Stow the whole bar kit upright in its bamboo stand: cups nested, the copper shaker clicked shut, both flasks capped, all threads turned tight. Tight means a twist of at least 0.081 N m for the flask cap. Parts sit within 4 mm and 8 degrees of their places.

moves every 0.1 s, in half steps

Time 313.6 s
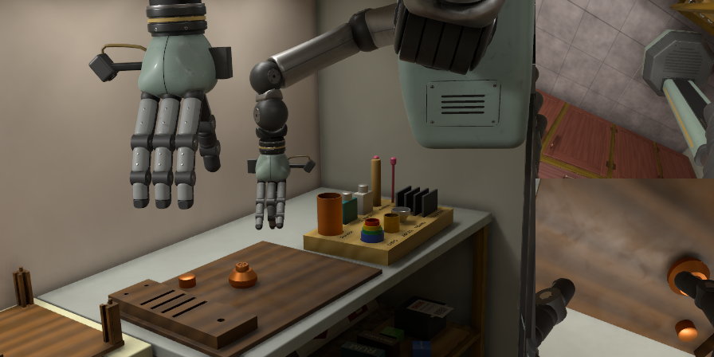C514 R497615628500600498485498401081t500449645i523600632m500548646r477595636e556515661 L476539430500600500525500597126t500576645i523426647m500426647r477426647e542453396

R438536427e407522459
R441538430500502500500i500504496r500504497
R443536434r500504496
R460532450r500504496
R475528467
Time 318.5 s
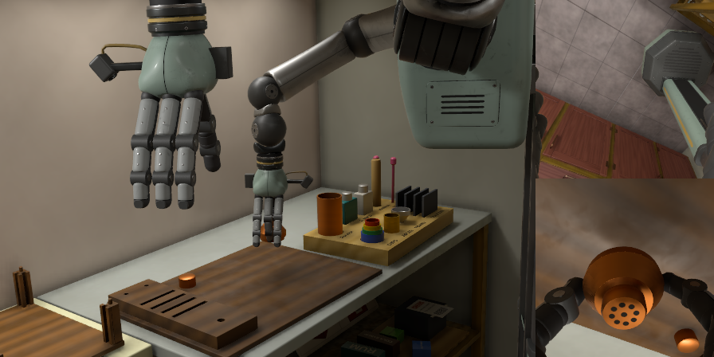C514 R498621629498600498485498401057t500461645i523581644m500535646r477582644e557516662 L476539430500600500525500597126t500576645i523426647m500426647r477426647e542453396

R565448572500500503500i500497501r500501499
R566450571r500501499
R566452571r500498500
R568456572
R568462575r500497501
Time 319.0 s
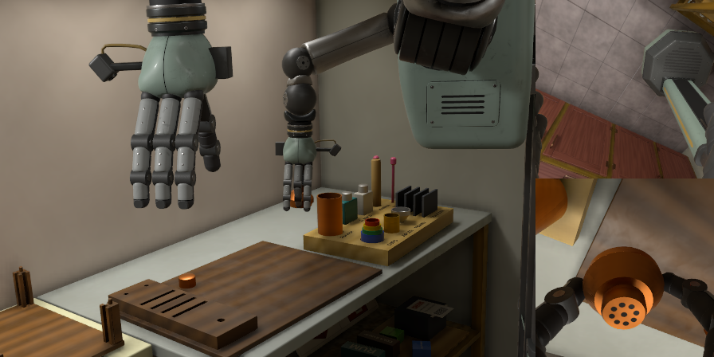C514 R516608649497600498485498401057t500461645i523578645m500535646r477579644e584509666 L476539430500600500525500597126t500576645i523426647m500426647r477426647e542453396

R570474576500500497500
R570486576501500496500
R560500566501500496500
R542512546
R524514524
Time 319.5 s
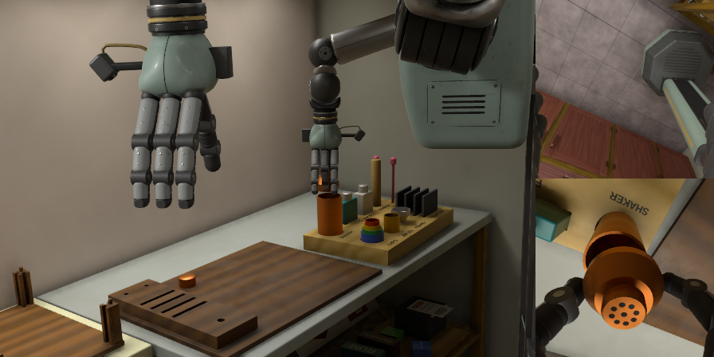C514 R532606667499600498485498401057t500461645i523578645m500535646r477578645e600507664 L476539430500600500525500597126t500576645i523426647m500426647r477426647e542453396

R511506509501500498500
hold
hold
hold
hold
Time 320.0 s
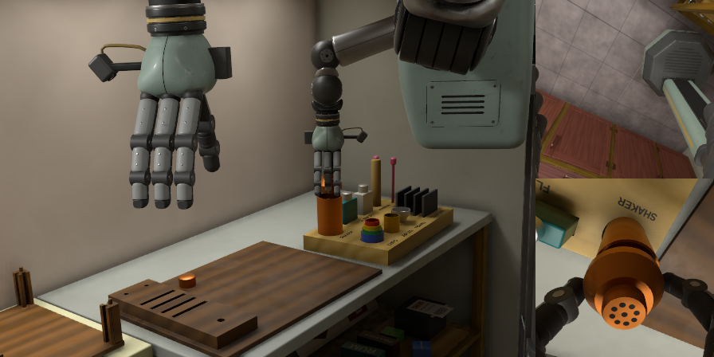C514 R534607669500600499485499401057t500461645i523578645m500535646r477578645e601507664 L476539430500600500525500597126t500576645i523426647m500426647r477426647e542453396

hold
R502498497
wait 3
R500500497
R500504497
R500508497
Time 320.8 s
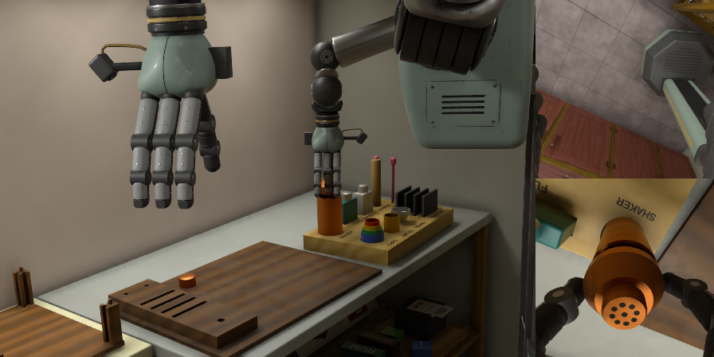C514 R533607668500600499485499401057t500461645i523578645m500535646r477578645e600507664 L476539430500600500525500597126t500576645i523426647m500426647r477426647e542453396

R500508497
R500508497
R500508497
R501508498
R501506498
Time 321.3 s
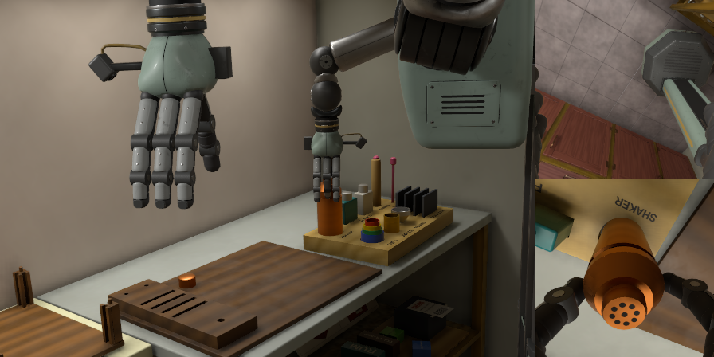C514 R533610668500600499485499401057t500461645i523578645m500535646r477578645e599508664 L476539430500600500525500597126t500576645i523426647m500426647r477426647e542453396

R501506498
R501508498
R501506498
hold
R501498498
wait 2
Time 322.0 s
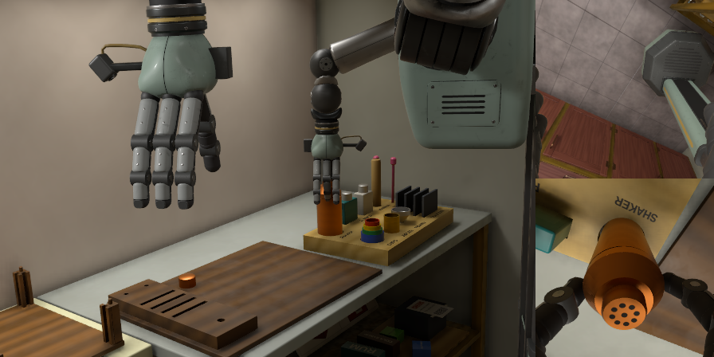C514 R533612668500600499485499401057t500461645i523578645m500535646r477578645e598508664 L476539430500600500525500597126t500576645i523426647m500426647r477426647e541453396

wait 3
Rt500508499m500487498
R502498497500502500500t500501500m500499500
Rt500499500m500501500
R503500500
Rt500499500m500501500
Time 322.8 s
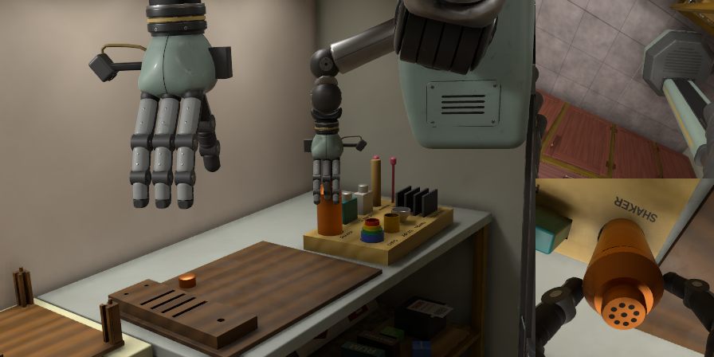C514 R533612668500600499484499401061t500459645i523578645m500537646r477578645e599508664 L476539430500600500525500597126t500576645i523426647m500426647r477426647e542453396

R501498498
R501496498t500496500m500504500
R501490498t500494500i500524485m500493499r500523485
R502476497t500501500i500519489m500488498r500519489
R501458498500498500500t500509499i500509495m500479496r500509495
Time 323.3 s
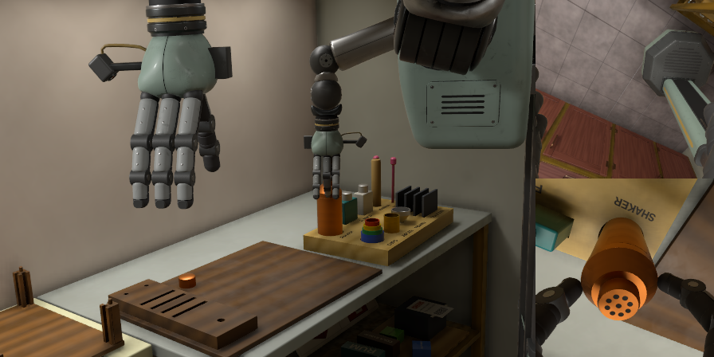C514 R533608668500600498485498401057t500456645i523595635m500531645r477595635e599507664 L476539430500600500525500597126t500576645i523426647m500426647r477426647e542453396

R500432500i500494504m500479495r500495504
R495416493500498500500t500509499i500493504m500490498r500493504
R467442474499492504500t500495500i500510492m500521503r500510492
R438478453499486507500i500512491
R421506442500480510500m500521503r500510493
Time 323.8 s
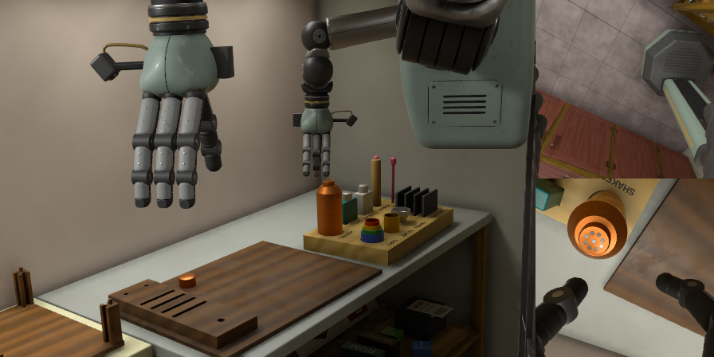C514 R523595661496600498493498400060t500459645i523599632m500537646r477600631e598506665 L476539430499600500525500597126t500576645i523426647m500426647r477426647e542453396

R415526440500476513500i500505496r500504496
R416532441500476513500
R421532442501474508500
R421534442503472502500r500504497e402514498
R419536441503472500500r500504496
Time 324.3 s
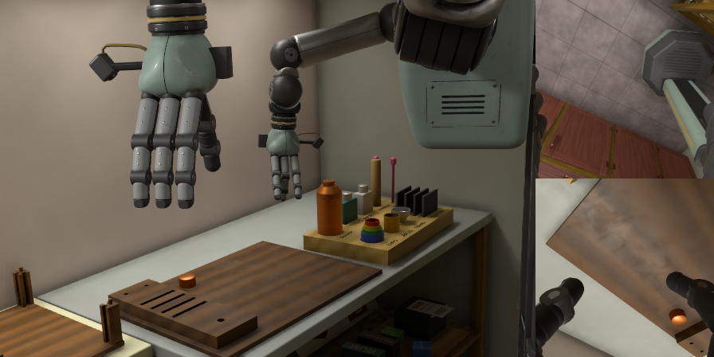C514 R500605645490600497518499402067t500457645i523603629m500542647r477601631e577510666 L476539430499600500525500597126t500576645i523426647m500426647r477426647e542453396

R416534441504472498500
R419538441504470495500r500501499
R418540440502470494500
R419540441502472494500
R422540443502474494500
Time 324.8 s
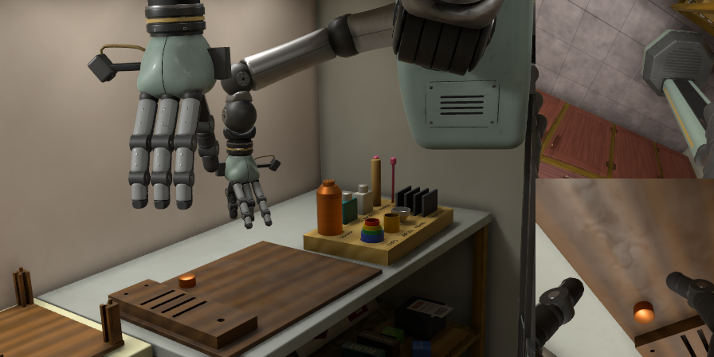C514 R477616629497600498544499410067t500457645i523603629m500542647r477603629e546516657 L476539430500600500525500597126t500576645i523426647m500426647r477426647e542453396

R422542443502474494500e391518434
R421542445501476496500
R421542445500476497500
R427544447500480497500
R433542452501484498500
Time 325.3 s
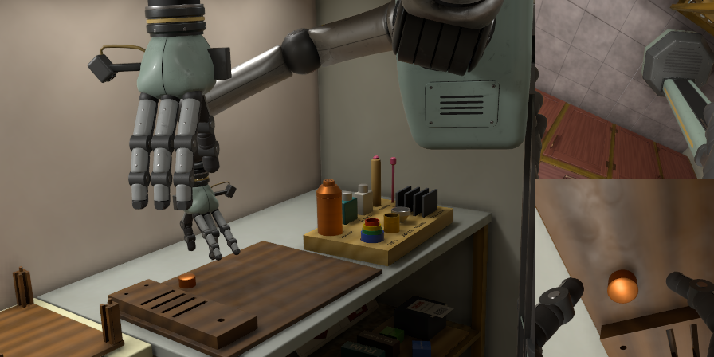C514 R455628614502600498562497422067t500457645i523603629m500542647r477603629e519522637 L476540430500600500525500597126t500576645i523426647m500426647r477426647e542453396

R447538463500488500500
R469530478500492500500
R486518489
hold
hold
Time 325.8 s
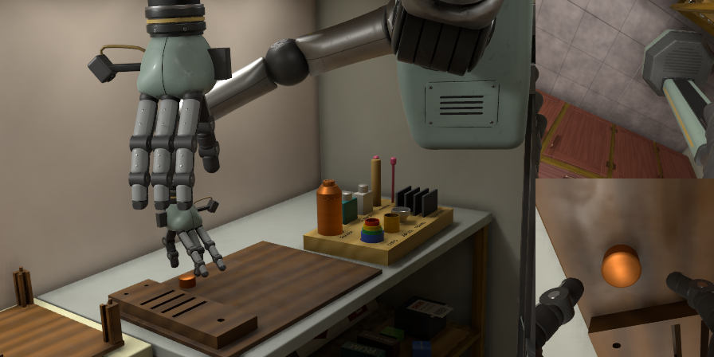C514 R448634610503600498566497425067t500457645i523603629m500542647r477603629e510527623 L476540430500600500525500597126t500576645i523426647m500426647r477426647e542453396

hold
hold
hold
R503498502
hold
hold
